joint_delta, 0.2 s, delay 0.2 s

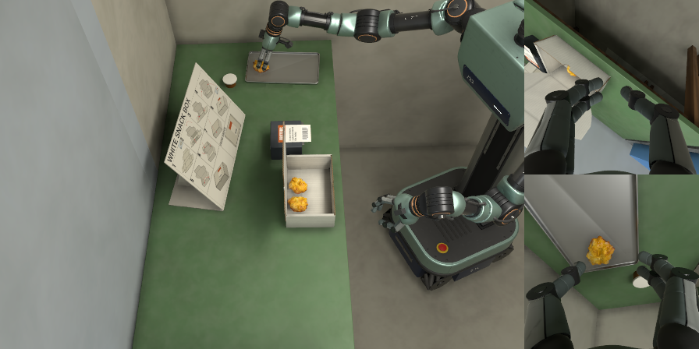R joints 48 42 46 24 -86 -80, 591 -652 866, 21 -17 -96, 62 78 0, 74, tips 0 -46 145, 12 45 147, -12 45 147. L joints 21 7 112 37 -103 -71, 556 157 910, 38 -47 -79, 6 87 -49, 25, tips 0 22 145, 12 -20 147, -12 -20 147. Torso joints 641. Base. Camera 1125 788 2368, -17 -53 -83, -92 39 -6

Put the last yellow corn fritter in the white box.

R514515456501537481501t500500500i500500500m500500500 L500500500499500500499t500500499i500500500m500500500 B500500500
